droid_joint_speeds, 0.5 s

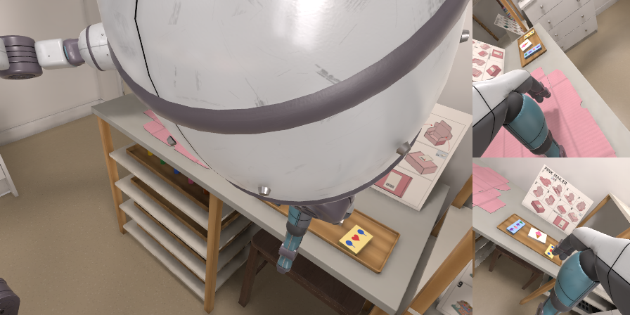R joints 30 138 -43 126 30 1 93, 495 -564 236, 0 0 -100, 100 0 0, 119, tips 21 -14 152, 30 130 154, 6 130 155. L joints 87 29 -56 84 82 -79 -46, 774 51 86, 1 10 -99, -2 99 10, 119, tips 21 14 152, 30 -130 154, 6 -130 154. Torso joints 418. Base. Camera 135 -665 641, 64 47 -60, 64 -76 9

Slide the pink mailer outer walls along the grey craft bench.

[0.00, 0.00, 0.00, 0.00, 0.00, 0.00, 0.00, 0.00, 0.000, 0.000, 0.000, 0.000, 0.000, 0.000, 0.000, 0.000, 0.000, 0.19, 0.23, -0.18, -0.20, 0.56, 0.18, -0.35, 0.00, 0.000, 0.000, 0.000, 0.000, 0.000, 0.000, 0.000, 0.000, 0.000, -0.001, 0.000, 0.000, 0.000]
